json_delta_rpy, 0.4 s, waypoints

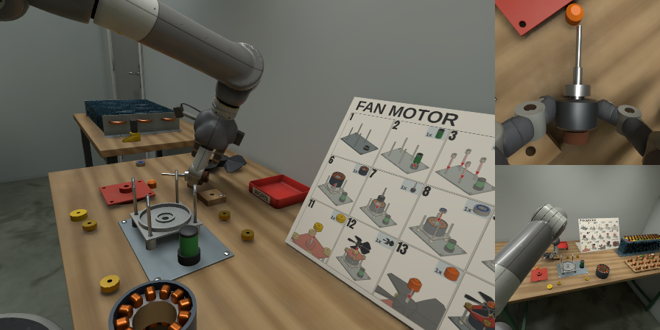R 596 -291 849, -13 39 -91, 74 65 17, 36, tips 0 -32 175, 30 97 176, 0 28 177, -30 103 174. Camera 223 -852 1111, 66 67 -33, 73 -69 5

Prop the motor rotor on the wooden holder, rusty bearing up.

{"arm": {"position": {"x": 8.7, "y": -37.0, "z": 42.2}, "rotation": {"roll": -19.0, "pitch": -14.0, "yaw": 0.5}, "grip": 0.14, "thumb": {"thumb_x": 0.0, "thumb_y": 37.7, "thumb_z": -16.8}, "index": {"index_x": 0.0, "index_y": -0.5, "index_z": 0.3}, "middle": {"middle_x": 0.0, "middle_y": -53.0, "middle_z": -29.9}, "ring": {"ring_x": 0.0, "ring_y": 4.2, "ring_z": -3.1}}}
